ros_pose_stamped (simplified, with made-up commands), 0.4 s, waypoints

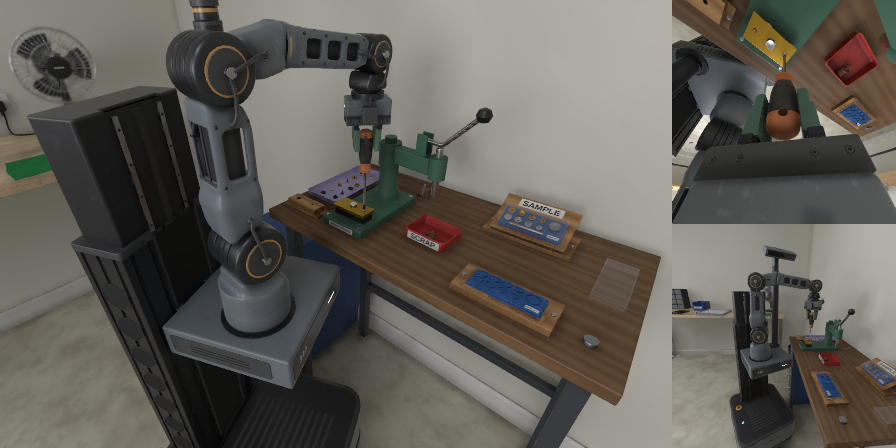R 213 294 1067, 0 0 -100, 92 40 0, 33. Base. Camera 400 -472 1345, -27 80 -53, 95 32 -1
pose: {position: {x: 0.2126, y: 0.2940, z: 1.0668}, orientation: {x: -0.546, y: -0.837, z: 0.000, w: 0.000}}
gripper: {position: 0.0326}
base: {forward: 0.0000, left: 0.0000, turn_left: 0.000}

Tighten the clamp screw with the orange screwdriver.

pose: {position: {x: 0.2167, y: 0.2950, z: 1.0636}, orientation: {x: -0.875, y: -0.485, z: 0.002, w: 0.004}}
gripper: {position: 0.0001}
